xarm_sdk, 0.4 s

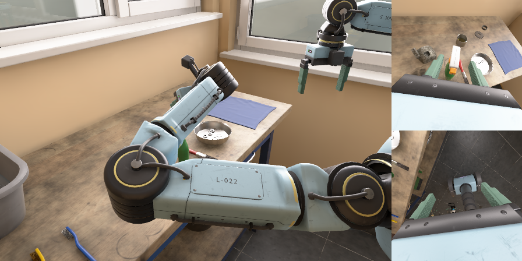R 419 47 289, 0 0 -100, 0 -100 0, 110. L 460 441 249, 77 28 -57, 34 -94 0, 60. Camera -270 520 580, 86 -13 -50, -15 -99 -1
right.set_servo_cartesian([418.8, 47.0, 289.3, -180.0, 0.0, 0.0])
right.set_gripper_position(850)
left.set_servo_cartesian([459.9, 440.8, 248.6, 179.8, -55.2, 20.2])
left.set_gripper_position(462)

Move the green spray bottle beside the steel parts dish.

right.set_servo_cartesian([419.1, 46.9, 289.2, -180.0, 0.0, 0.0])
left.set_servo_cartesian([455.9, 443.7, 240.8, 179.9, -55.0, 21.2])
left.set_gripper_position(461)
